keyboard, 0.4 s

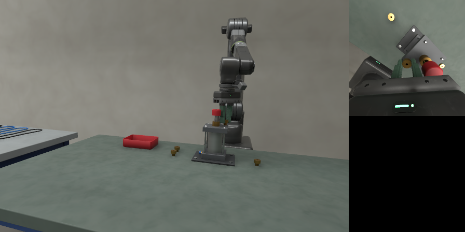R 220 137 894, 0 100 -1, -86 0 -51, 24. Base. Camera 300, 0 14 99, 100 -3 0

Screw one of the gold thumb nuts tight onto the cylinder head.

> e46 x24
